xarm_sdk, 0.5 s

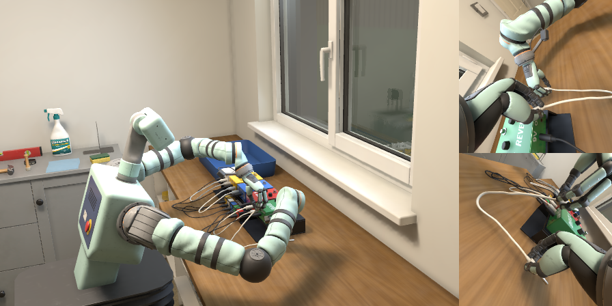R 583 -148 38, 0 -1 -100, 18 98 -1, 7, tips 13 29 105, 19 48 105, 6 49 106. L 550 -53 130, 0 0 -100, -50 86 0, 4, tips 9 -32 104, 19 -44 103, 5 -53 108. Base. Camera -119 -1499 804, 36 89 -29, 92 -39 -5
right.set_servo_cartesian([582.8, -147.9, 38.2, -179.6, 0.1, 169.6])
right.set_gripper_position(73)
right.move_thumb(13.4, 28.9, 104.7)
right.move_index(19.3, 47.8, 105.0)
right.move_middle(6.3, 49.1, 105.7)
left.set_servo_cartesian([550.0, -52.6, 129.9, 179.9, 0.1, -149.8])
left.set_gripper_position(39)
left.move_thumb(8.7, -32.4, 103.7)
left.move_index(19.3, -44.1, 103.4)
left.move_middle(5.1, -53.4, 107.6)
base.move(0.0, 0.0, 0.0)

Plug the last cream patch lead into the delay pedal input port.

right.set_servo_cartesian([566.7, -163.1, 150.0, -180.0, 0.0, 162.0])
right.set_gripper_position(0)
right.move_thumb(15.0, 49.2, 96.9)
right.move_index(18.4, 40.5, 102.6)
right.move_middle(4.6, 39.9, 101.5)
left.set_servo_cartesian([525.9, 37.0, 205.2, 179.8, 0.3, -144.3])
left.set_gripper_position(0)
left.move_thumb(15.4, -50.2, 95.9)
left.move_index(18.2, -39.0, 101.2)
left.move_middle(4.4, -38.9, 101.0)
base.move(0.0, -0.1, 0.0)
